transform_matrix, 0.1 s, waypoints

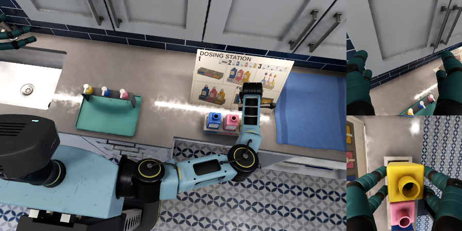R 412 -611 150, -16 -28 -95, -98 -2 17, 48, tips 19 -31 131, 19 33 131, -19 32 131, -19 -33 131. L 452 215 601, 84 -49 -24, -50 -86 0, 112, tips 19 66 131, 19 -66 131, -19 -66 131, -19 66 131. Base. Camera 29 -307 1201, 32 4 -95, 13 -99 0
right matrix: 0.071 -0.985 -0.160 0.412 -0.961 -0.025 -0.276 -0.611 0.268 0.173 -0.948 0.150; gripper: 0.048; thumb: 0.019 -0.031 0.131; index: 0.019 0.033 0.131; middle: -0.019 0.032 0.131; ring: -0.019 -0.033 0.131
left matrix: 0.207 -0.503 0.839 0.452 -0.116 -0.864 -0.489 0.215 0.971 0.004 -0.237 0.601; gripper: 0.112; thumb: 0.019 0.066 0.131; index: 0.019 -0.066 0.131; middle: -0.019 -0.066 0.131; ring: -0.019 0.066 0.131
base: 0.000 0.000 0.000

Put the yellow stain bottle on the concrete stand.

right matrix: 0.063 -0.985 -0.162 0.412 -0.961 -0.016 -0.278 -0.612 0.271 0.173 -0.947 0.116; gripper: 0.034; thumb: 0.019 -0.012 0.125; index: 0.019 0.003 0.122; middle: -0.019 0.003 0.122; ring: -0.019 -0.002 0.121
left matrix: 0.206 -0.503 0.840 0.452 -0.115 -0.864 -0.489 0.215 0.972 0.004 -0.236 0.601
base: 0.000 0.000 -0.001
